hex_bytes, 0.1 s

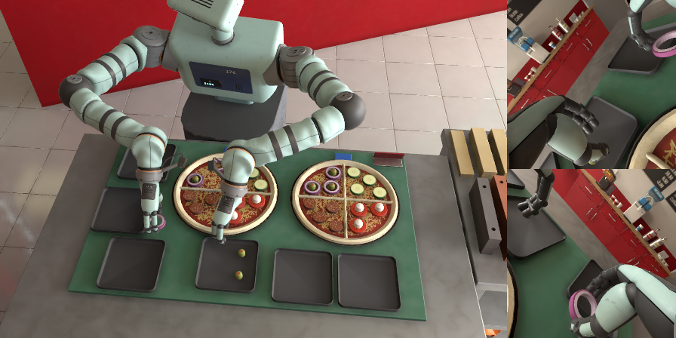R -256 1062 756, 0 100 -1, -10 -1 -100, 42, tips 13 12 105, 18 66 105, 4 67 106. L -83 1060 719, 0 100 1, 35 -1 94, 26, tips 13 -20 104, 18 -59 106, 3 -58 105. Base. Camera 1140, 0 75 66, 100 1 0

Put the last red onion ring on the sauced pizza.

8A07317F9801814708A8180080080080080080080080080072B72881F800800800AE1800800800800800800800800800800800800
